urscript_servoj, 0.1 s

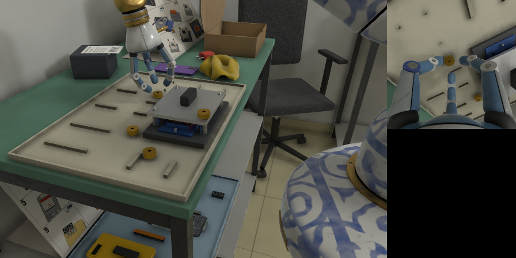R joints 29 57 -18 59 6 74 -154, 487 -379 909, -22 -3 -98, -36 93 5, 38, tips 0 -27 146, 23 13 146, -24 14 147. Torso joints 536. Base. Camera 326 356 1208, 8 -86 -51, -100 -9 -1
servoj([0.5087, 0.9880, -0.3110, 1.0303, 0.0992, 1.2989, -2.6800])
rq_move(187)
set_thumb([0.000, -0.027, 0.146])
set_index([0.023, 0.013, 0.146])
set_middle([-0.024, 0.014, 0.147])
set_torso([0.536])
set_base([0.000, 0.000, 0.0000])

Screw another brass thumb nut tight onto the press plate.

servoj([0.5421, 0.8767, -0.3000, 1.2298, 0.2119, 1.1004, -2.7042])
set_base([0.000, 0.000, 0.0003])
